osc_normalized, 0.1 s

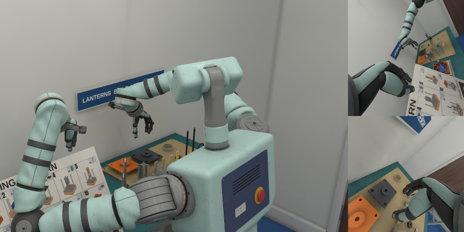R 586 -282 154, -1 -1 -100, -2 -100 1, 52, tips 13 7 105, 20 71 105, 5 71 105. L 426 200 324, 10 -14 -99, -58 80 -17, 9, tips 13 -29 105, 18 -50 105, 4 -50 106. Base. Camera -573 1013 957, 57 -73 -39, -78 -63 5

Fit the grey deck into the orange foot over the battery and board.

[0.044, -0.091, -0.106, 0.002, -0.001, 0.089, -0.28, 0.000, 0.000, 0.000, 0.000, 0.000, 0.000, 0.000, 0.000, 0.000, 0.000, -0.003, 0.000, 0.000, 0.000, 0.000, 0.79, 0.000, 0.000, 0.000, 0.000, 0.000, 0.000, 0.000, 0.000, 0.000, 0.000, 0.000, 0.000]
